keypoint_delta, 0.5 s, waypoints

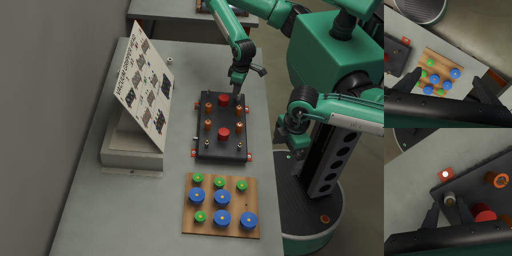R 240 1081 1251, 0 100 0, -36 0 -93, 38. L 319 888 754, 0 100 0, 28 0 -96, 110. Base. Camera 1151, 4 72 69, 100 -5 0

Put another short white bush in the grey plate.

R409485668500501507499501495 L501499502499500500499500500
